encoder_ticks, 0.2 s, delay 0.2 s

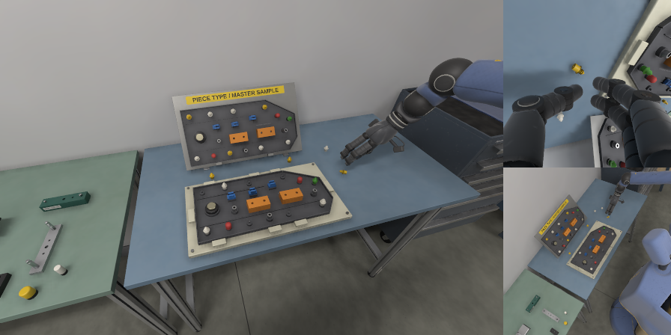R joints 110 67 -116 105 -58 23 15, 744 -392 63, 11 46 -88, -48 80 36, 13, tips 0 -18 176, 15 18 178, -15 17 178. Torso joints 640. Head -2 43. Camera 138 -10 594, 73 -2 -68, -3 -100 -1
3299,2807,731,3239,1389,2304,2219,13,0,-18,176,15,18,178,-15,17,178,640,2031,2537

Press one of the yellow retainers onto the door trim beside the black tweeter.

3302,2782,744,3253,1346,2266,2435,14,0,-19,176,15,18,178,-15,17,178,639,2030,2537
